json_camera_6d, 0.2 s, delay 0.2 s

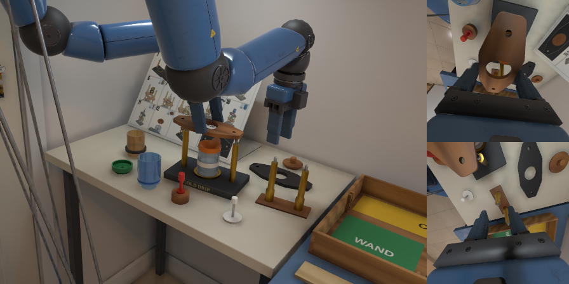R 153 -16 952, -8 91 40, 66 -25 71, 44. L -10 -47 1014, 16 95 28, 45 -32 83, 79. Base. Camera 540, 8 -91 -40
{"right": {"position": [0.153, -0.016, 0.952], "rotation": [-0.749, -0.325, 0.578, 0.658, -0.254, 0.709], "gripper": 0.044}, "left": {"position": [-0.010, -0.047, 1.014], "rotation": [-0.878, 0.010, 0.478, 0.449, -0.325, 0.832], "gripper": 0.079}, "base": [0.000, 0.000, 0.000]}

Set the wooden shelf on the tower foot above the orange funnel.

{"right": {"position": [0.153, -0.016, 0.952], "rotation": [-0.749, -0.325, 0.578, 0.658, -0.254, 0.709], "gripper": 0.044}, "left": {"position": [-0.001, -0.046, 1.036], "rotation": [-0.879, 0.010, 0.478, 0.449, -0.326, 0.832], "gripper": 0.069}, "base": [0.000, 0.000, 0.000]}
